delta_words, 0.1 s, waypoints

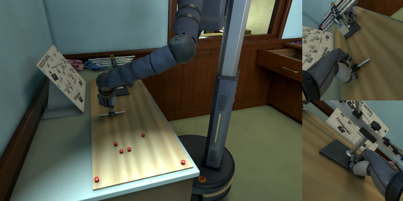R -178 508 1151, -34 93 -11, -90 -36 -25, 0, tips 34 68 99, 20 42 63, 5 40 64, -10 37 58, -22 37 54. L -191 485 820, 0 100 0, 27 0 -96, 19, tips 15 -23 124, 15 -72 125, 6 -43 74, -10 -41 66, -21 -39 59. Base. Camera 1298, 0 46 89, 100 1 0

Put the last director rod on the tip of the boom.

R right 3 down 14 away 4 tipaway 1 cw 1 tipright 1t499490508i500499501m500500500r500500501l500500501 L left 1 down 6 away 1 ccw 1 close 5t500497500i500504500m500500499l500500499 B500500500
